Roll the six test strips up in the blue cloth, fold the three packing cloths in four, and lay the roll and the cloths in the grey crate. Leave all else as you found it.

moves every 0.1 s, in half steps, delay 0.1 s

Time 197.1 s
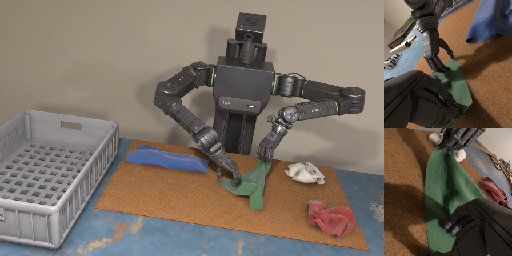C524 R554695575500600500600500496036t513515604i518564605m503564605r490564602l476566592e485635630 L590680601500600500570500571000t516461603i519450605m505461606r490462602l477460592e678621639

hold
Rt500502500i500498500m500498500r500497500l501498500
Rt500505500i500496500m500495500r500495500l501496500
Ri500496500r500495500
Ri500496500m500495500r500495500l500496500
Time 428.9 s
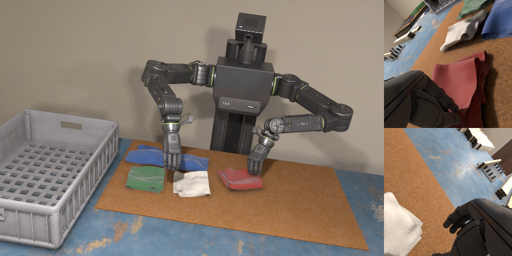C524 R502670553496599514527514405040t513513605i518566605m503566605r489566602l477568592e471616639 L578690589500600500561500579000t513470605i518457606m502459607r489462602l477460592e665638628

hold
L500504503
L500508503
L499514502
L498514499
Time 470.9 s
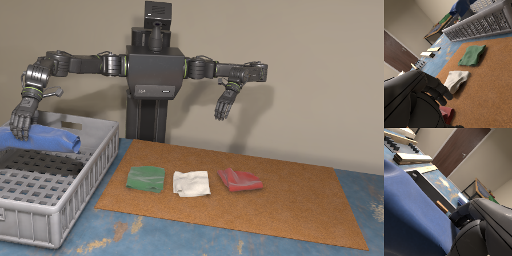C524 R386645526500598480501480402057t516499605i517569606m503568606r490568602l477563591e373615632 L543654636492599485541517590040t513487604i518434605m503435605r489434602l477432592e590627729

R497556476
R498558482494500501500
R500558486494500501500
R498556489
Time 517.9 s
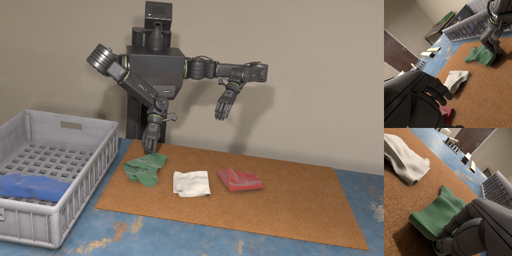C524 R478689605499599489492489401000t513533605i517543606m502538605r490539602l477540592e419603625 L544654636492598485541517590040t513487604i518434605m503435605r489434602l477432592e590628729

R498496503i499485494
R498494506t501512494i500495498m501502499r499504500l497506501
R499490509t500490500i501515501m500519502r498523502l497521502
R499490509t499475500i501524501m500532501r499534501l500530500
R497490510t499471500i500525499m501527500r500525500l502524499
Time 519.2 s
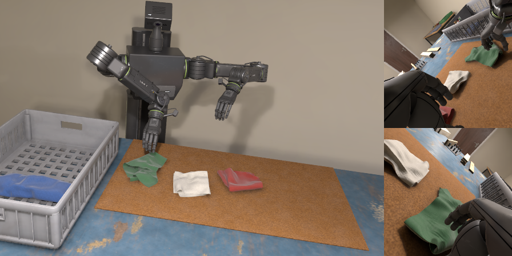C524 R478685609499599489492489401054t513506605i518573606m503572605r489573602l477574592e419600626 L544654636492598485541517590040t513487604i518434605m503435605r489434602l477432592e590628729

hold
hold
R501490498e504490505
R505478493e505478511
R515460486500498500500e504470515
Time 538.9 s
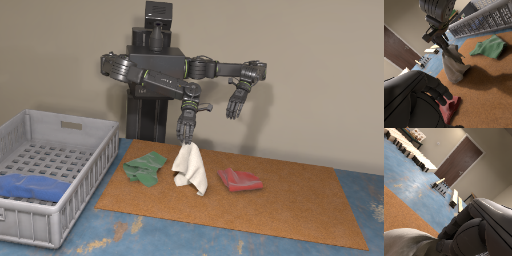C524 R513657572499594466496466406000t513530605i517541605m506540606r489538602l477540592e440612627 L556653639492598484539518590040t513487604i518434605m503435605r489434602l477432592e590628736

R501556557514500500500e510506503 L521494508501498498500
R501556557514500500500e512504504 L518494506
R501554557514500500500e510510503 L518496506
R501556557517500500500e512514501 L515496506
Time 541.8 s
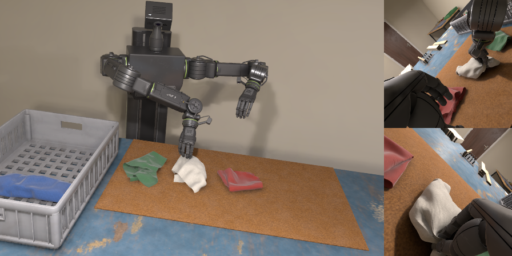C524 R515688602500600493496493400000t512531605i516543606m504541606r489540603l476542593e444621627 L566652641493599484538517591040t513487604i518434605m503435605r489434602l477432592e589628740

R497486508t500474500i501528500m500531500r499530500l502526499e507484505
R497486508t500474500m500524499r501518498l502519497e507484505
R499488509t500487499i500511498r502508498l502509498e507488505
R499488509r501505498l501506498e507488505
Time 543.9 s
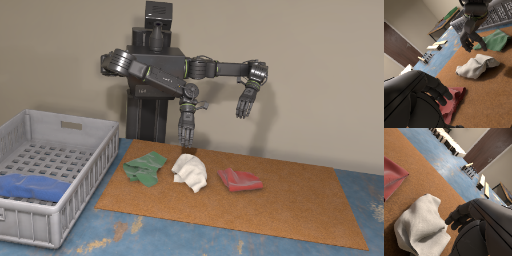C524 R512670602501599490509490401055t513505604i518573605m503573605r489574602l478572592e437604628 L566652641493599484538517591040t513487604i518434605m503435605r489434602l477432592e589628740

R471470475500464500500e436496484
R471476475500464500500e434506483
R471480475500464500500
R472482478500464500500
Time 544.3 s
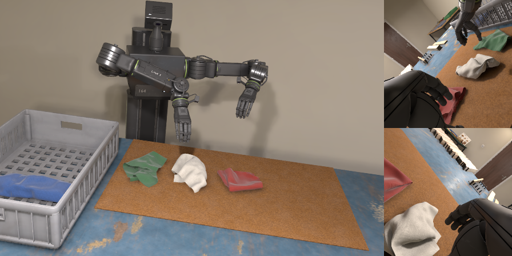C524 R508664597503599490530490405055t513505604i518573605m503573605r489574602l478572592e426601627 L566652641493599484538517591040t513487604i518434605m503435605r489434602l477432592e589628740

R473484479500466500500
R474486482500468500500
R476486483500470500500
R479488485500474500500
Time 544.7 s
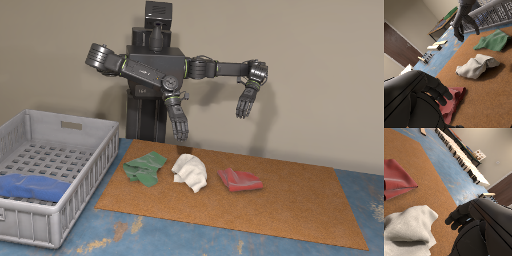C524 R504661593505599491549490413055t513505604i518573605m503573605r489574602l478572592e416602625 L566652641493598484538517591040t513487604i518434605m503435605r489434602l477432592e589628740

R483490486498478499500
R485492490500482497500
R489492492501486498500
R491494496500490500500
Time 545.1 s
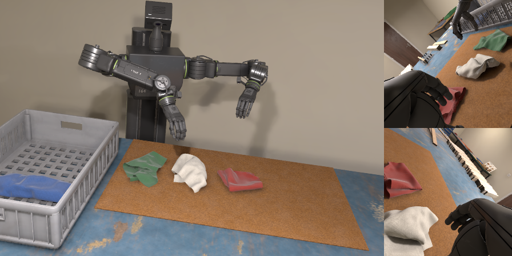C524 R501660590506599491561489421055t513505604i518573605m503573605r489574602l478572592e410603624 L566652641493599484538517591040t513487604i518434605m503435605r489434602l477432592e589628740

R494496498500494500500
hold
hold
R497498500
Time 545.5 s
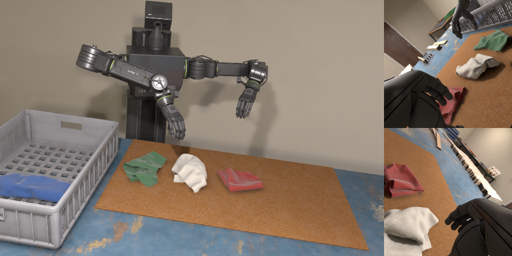C524 R500659590507599492565489424055t513505604i518573605m503573605r489574602l478572592e408603624 L566652641493599484538517591040t513487604i518434605m503435605r489434602l477432592e589628740

hold
B500501500
B502506500
B506517500
B511530500
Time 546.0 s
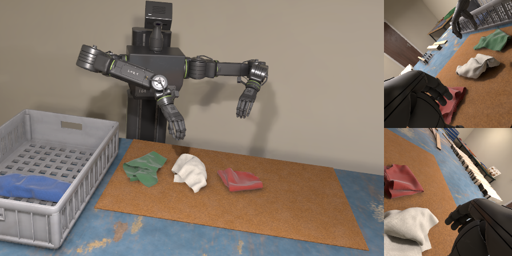C524 R501659590507599492565489424055t513505604i518573605m503573605r489574602l478572592e409603624 L566651641493599484538517591040t513487604i518434605m503435605r489434602l477432592e590628740

B516542500
B519550500
B521557500
B522560500
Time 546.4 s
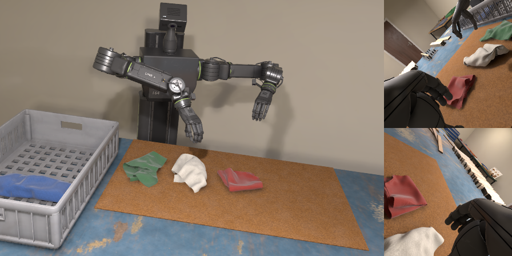C524 R520659588507599492565490424055t513505604i518573605m503573605r489574602l478572592e426604623 L586652639493599484538517591040t513487604i518434605m503435605r489434602l477432592e606628739

B522561500
B521559501
B520554501
B517546500
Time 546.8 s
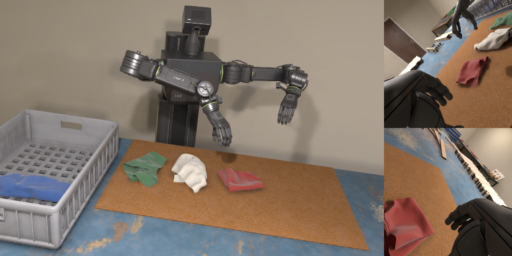C524 R547659586507599492565490424055t513505604i518573605m503573605r489574602l478572592e452603621 L612652637493598484537517591040t513487604i518434605m503435605r489434602l477432592e632628737

B514536500
L492496501 B509525500
B504512500
hold
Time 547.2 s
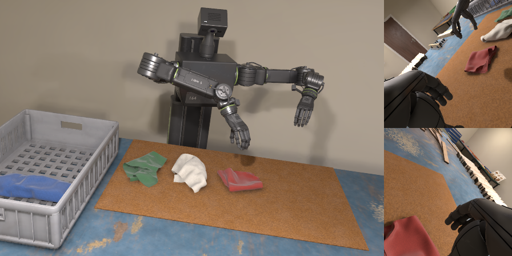C524 R561659584507599492565490424055t513505604i518573605m503573605r489574602l478572592e468603619 L627652636493598484538517591040t513487604i518434605m503435605r489434602l477432592e649628735

hold
hold
hold
hold
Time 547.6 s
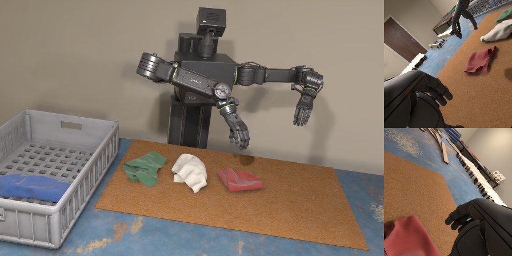C524 R560659585507599492565489424055t513505604i518573605m503573605r489574602l478572592e469603619 L626651636493599484538517591040t513487604i518434605m503435605r489434602l477432592e650628735

hold
hold
hold
hold
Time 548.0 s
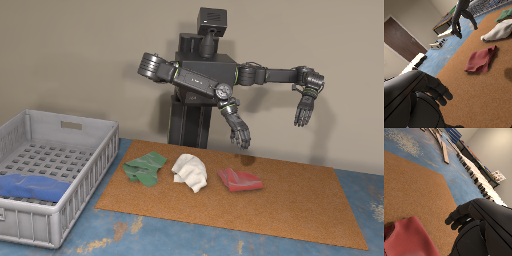C524 R561659585507599492565489424055t513505604i518573605m503573605r489574602l478572592e469603619 L627652636493599484538517591040t513487604i518434605m503435605r489434602l477432592e650628736

hold
R497502500500494500500
R494504498500488500500
R492510494500478500500
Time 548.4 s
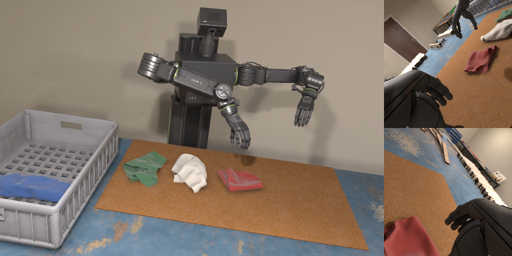C524 R561659585507599492566490426055t513505604i518573605m503573605r489574602l478572592e469604619 L627652636493599484538517591040t513487604i518434605m503435605r489434602l477432592e650628736

R490514490500470500500
R490520490500464500500
R488520489502462501500
R488520489500462500500
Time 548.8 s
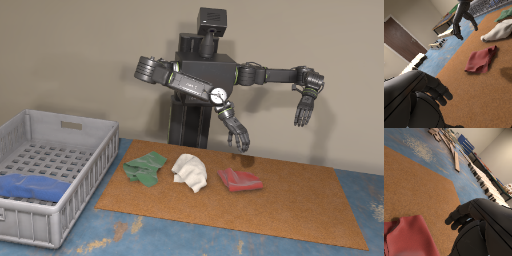C524 R560662583508599493578490438055t513505604i518573605m503573605r489574602l478572592e466607618 L627652636493599484538517591040t513487604i518434605m503435605r489434602l477432592e650628736

R488520489500460500500
R488520489500460500500
R488520489502460501500
R488520489502460501500
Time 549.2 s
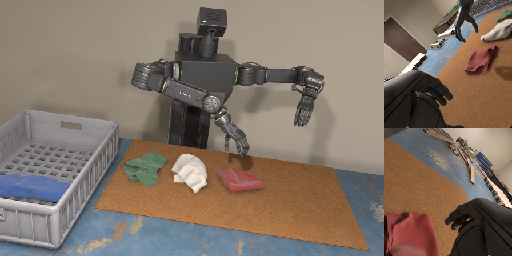C524 R558666581508600496590491458055t513505604i518573605m503573605r489574602l478572592e463613617 L627652636493599484538517591040t513487604i518434605m503435605r489434602l477432592e650628736

R488522489499460502500
R488522489499458502500e509542494
R488522489499460502500
R488522489500460500500
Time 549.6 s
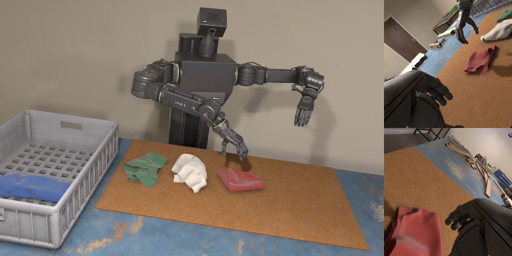C524 R556670579508600498598492481055t513505604i518573605m503573605r489574602l478572592e463621616 L627652636493599484538517591040t513487604i518434605m503435605r489434602l477432592e650628736

R488526489500460500500
R490530490502462501500
R491532491500466503500
R492536494499474504500
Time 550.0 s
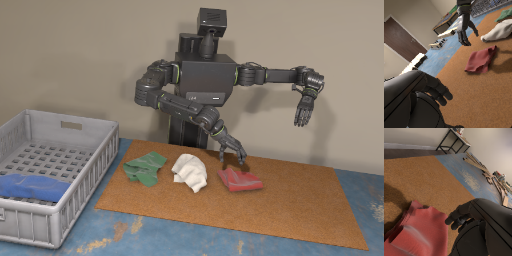C524 R555674577507600501600493504055t513505604i518573605m503573605r489574602l478572592e467628615 L627652636493599484538517591040t513487604i518434605m503435605r489434602l477432592e650628736

R492538497498480503500
R491534499499488502500
R494526498499492502500
R496514499
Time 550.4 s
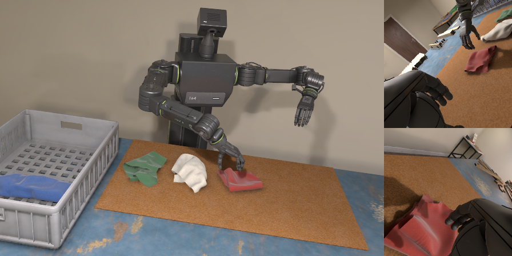C524 R554681576506600501599494515055t513505604i518573605m503573605r489574602l478572592e470633615 L627652636493599484538517591040t513487604i518434605m503435605r489434602l477432592e650628736

hold
hold
hold
R498508503
R499518504
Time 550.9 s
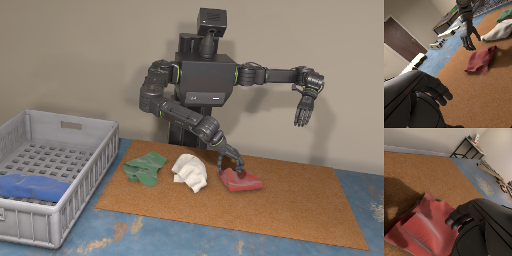C524 R554682576505600501598495517055t513505604i518573605m503573605r489574602l478572592e471635615 L627652636493599484538517591040t513487604i518434605m503435605r489434602l477432592e650628736

R501528506
R502532504
R502536504e508514503
R504538505
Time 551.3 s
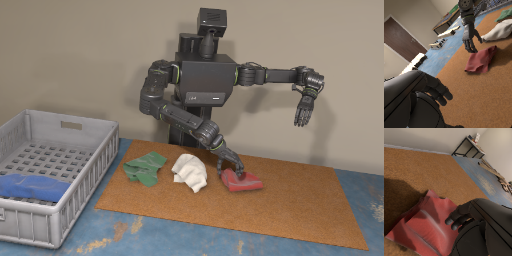C524 R554687576505600501599495516055t513505604i518573605m503573605r489574602l478572592e471637615 L627652636493599484538517591040t513487604i518434605m503435605r489434602l477432592e650628736

R504536505
R504534505
R500528503
R499520504
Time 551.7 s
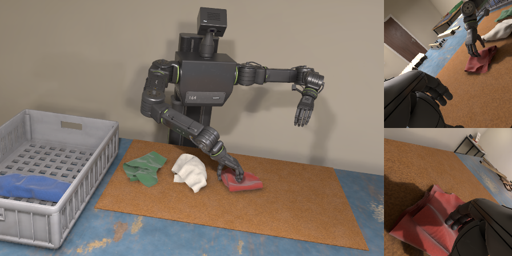C524 R555693577505600501599495516055t513505604i518573605m503573605r489574602l478572592e473640615 L627652636493599484538517591040t513487604i518434605m503435605r489434602l477432592e650628736

hold
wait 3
Rm501501500
R499500502t500506500i500495500m501495500r500495500l499498499
R502500501501500498500m500495500
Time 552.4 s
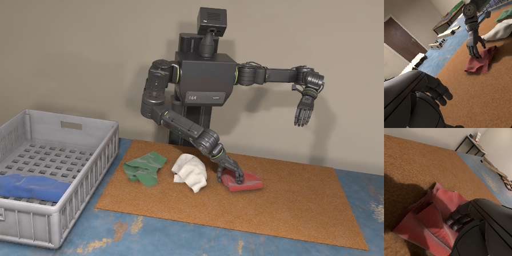C524 R555695577505600501599495516055t512505604i518573605m503573605r489574602l478572592e473641616 L627652636493599484538517591040t513487604i518434605m503435605r489434602l477432592e650628736

R502500501501500496500t500506500i500495500m500495500r500495500
R503500502t500505500i500495500m500495500r500495500l500497500
R503500502t500505500i500495500m500495500r500495500l500495500
R503500502500500497500i500495500m500495500r500495500l500495500
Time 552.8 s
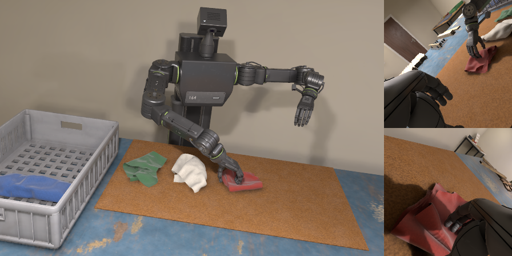C524 R556695577506600501598494516046t512508604i517568605m503568605r489568602l477570592e473641616 L627652636493599484538517591040t513487604i518434605m503435605r489434602l477432592e650628736

R503500502501500496500t500505500i500495500m500495500r500495500l500496500
R503500502t500505500i500495500m500495500r500495500l500495500
R503500502501500496500i500495500m500495500r500495500l500495500
R506500502t501506500i500495500m500495500r500495500l500495500
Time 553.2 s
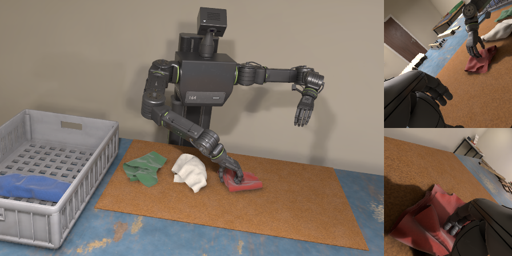C524 R557695577508600501598492516039t512510604i517561605m503562605r489562602l477563592e473642616 L627652636493599484538517591040t513487604i518434605m503435605r489434602l477432592e650628736

R506500502501500496500i500494500m500495500r500495500l500495500
R506500502t500506500i500494500m500495500r500495500l500495500
R503500502501500496500t500506500i500494500m500495500r500495500l500495500
R503500502501500496500t500506500i500494500m500495500r500495500l500495500
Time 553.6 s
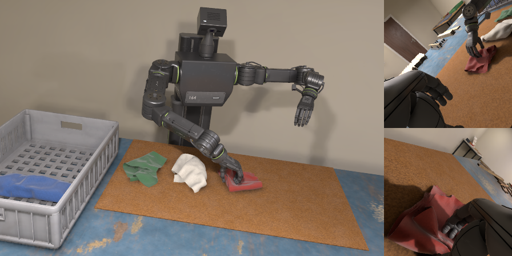C524 R558695577509600502598491516029t512513605i517555606m503556605r489556602l477557592e474642616 L627652636493599484538517591040t513487604i518434605m503435605r489434602l477432592e650628736

R503500502t500507500i500494500m500495500r500495500l500495500
R505500503501500496500t500507500i500494500m500495500r500495500l500495500
R505500503t500507500i500494500m500495500r500495500l500495500
R505500503501500496500t500508500i500493500m500495500r500495500l500495500
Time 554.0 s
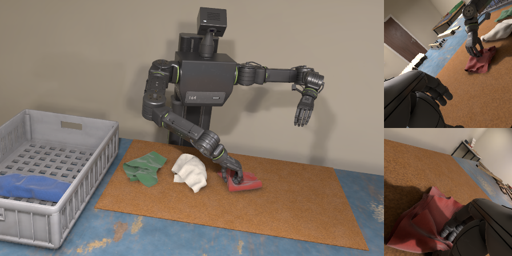C524 R559695577511599502598489516018t512518605i517548606m503550605r489549602l477551592e474643616 L627652636493599484538517591040t513487604i518434605m503435605r489434602l477432592e650628736

R505500503t500508500i500493499m500495500r500495500l500495500
R505500503501500496500t501508500i500493498m500495500r500495500l500495500
R503500502t501508499m500494499r500495500l500495500
R503500502501500496500t501509499m500494499r500495500l500495500
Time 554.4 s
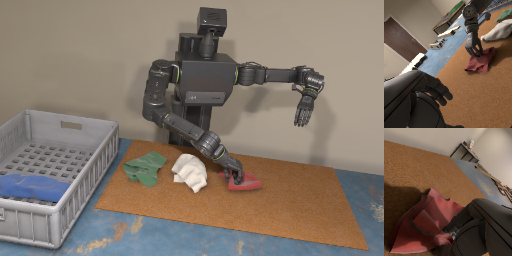C524 R560695578513599502598487516005t512525605i518541605m503544606r489543602l477544592e475644616 L627652636493599484538517591040t513487604i518434605m503435605r489434602l477432592e650628736

R503500502t501507499i500499500m500498499
R505500503501500496500t501512497i499496498m500497498
Rt501517495i499493497m501496498
hold
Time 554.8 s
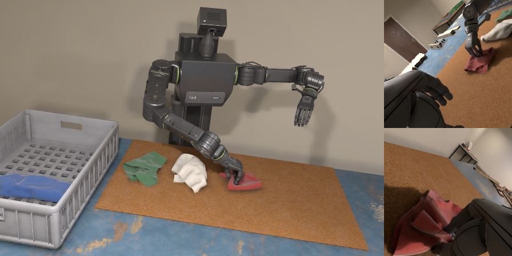C524 R561695578515599503598485516002t512526606i518540605m503542606r489539602l477540592e475644616 L627652636493599484538517591040t513487604i518434605m503435605r489434602l477432592e650628736

hold
Rm500496498
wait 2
R502490501t502522492i498491496m500494497
R505480503t503528489i498488494m500493496
R508468503500500497500
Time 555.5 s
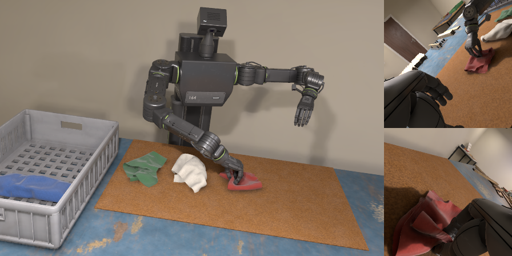C524 R561694578515599503597484516001t512527606i517539604m503541606r489539602l477539592e475644616 L627652636493599484538517591040t513487604i518434605m503435605r489434602l477432592e650628736

R508462503t504527489e502478497
R508460503
R509460504
R514460505501500498500
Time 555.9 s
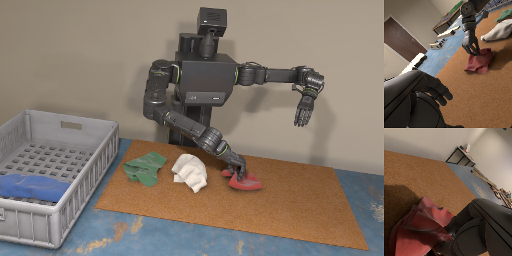C524 R563689578516599503597483516000t512528605i518541605m502541605r489539602l477539592e475641616 L627652636493599484538517591040t513487604i518434605m503435605r489434602l477432592e650628736

R515462506
R515462506
R515464506
R513468506
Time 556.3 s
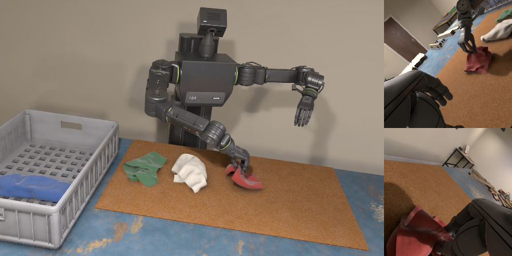C524 R566682579517599503597483516000t512529605i518541605m502541605r489539602l477539592e477638615 L627652636493599484538517591040t513487604i518434605m503435605r489434602l477432592e650628736

R509474504
R505484503
hold
hold
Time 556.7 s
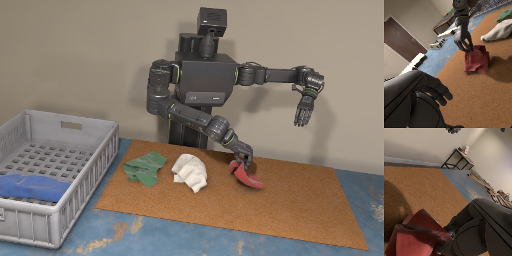C524 R568678579517598503597483516000t512529605i518541605m502541605r489539602l477539592e478636615 L627652636493599484538517591040t513487604i518434605m503435605r489434602l477432592e650628736

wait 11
R502486504
R508474506499500502500
R514460508
R517452510498500503500
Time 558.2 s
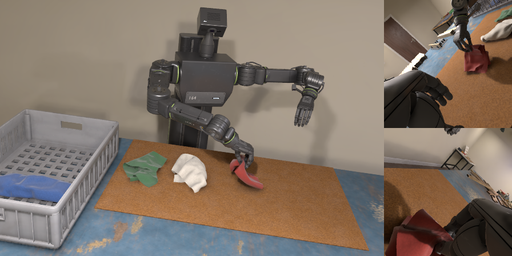C524 R569676580517599503597483516000t512529605i518541605m502541605r489539602l477539592e479635615 L627652636493599484538517591040t513487604i518434605m503435605r489434602l477432592e650628736

R520448509e523464499
R519446508500502503500
R514444508500506503500
R510444507500512503500
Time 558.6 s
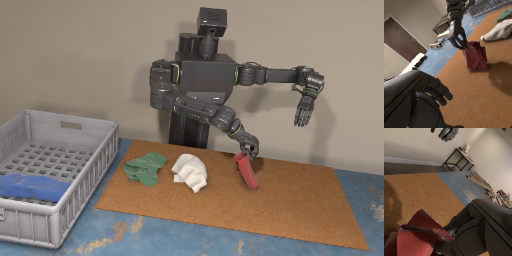C524 R572668581515599503598485516000t512529605i518541605m502541605r489539602l477539592e482629615 L627652636493599484538517591040t513487604i518434605m503435605r489434602l477432592e650628736

R499446504499520502500
R494450501500524500500
R490454500498526499500
R490460500500524500500
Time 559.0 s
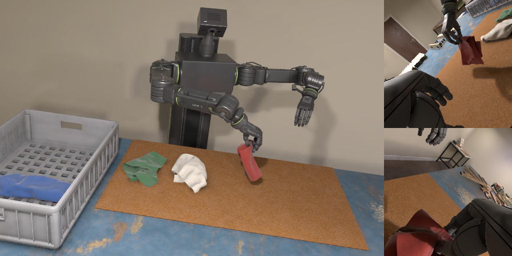C524 R573659581514599501599486507000t512529605i518541605m502541605r489539602l477539592e481623615 L627652636493599484538517591040t513487604i518434605m503435605r489434602l477432592e650628736

R490470500500520500500
R493476500500514500500
R493486500500508500500
R494492501500504500500
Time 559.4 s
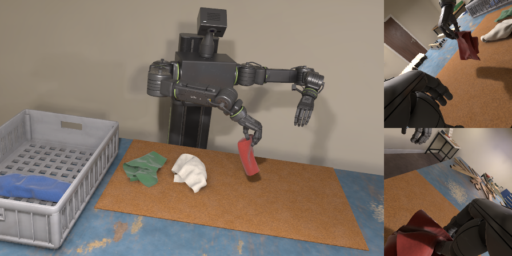C524 R572653581514599499599486494000t512529605i518541605m502541605r489539602l477539592e478618616 L627652636493599484538517591040t513487604i518434605m503435605r489434602l477432592e650628736

R496498502
hold
hold
hold
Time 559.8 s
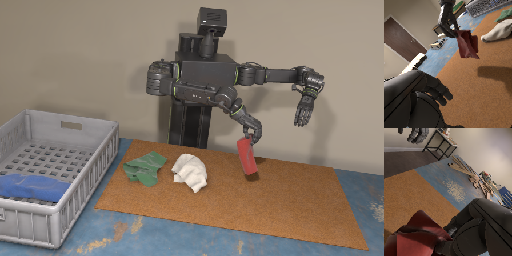C524 R572653581514599499599486492000t512529605i518541605m502541605r489539602l477539592e477618616 L627652636493599484538517591040t513487604i518434605m503435605r489434602l477432592e650628736

hold
hold
hold
hold
